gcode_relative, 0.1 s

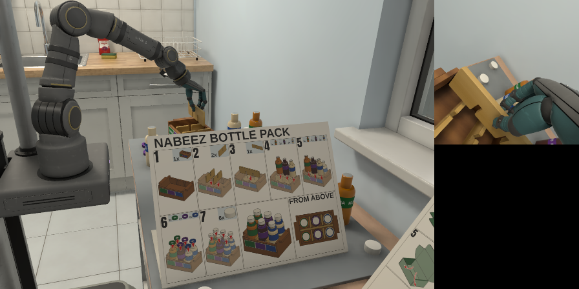R 492 205 162, 1 -5 -100, 99 17 0, 2, tips 14 33 105, 19 48 105, 2 47 105. Base. Camera 219 -988 540, 26 88 -39, 96 -28 2

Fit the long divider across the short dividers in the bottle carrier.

G91 G1 X-0.1 Y0.8 Z-0.6 A0.1 B0.1 C0.2 S0.0
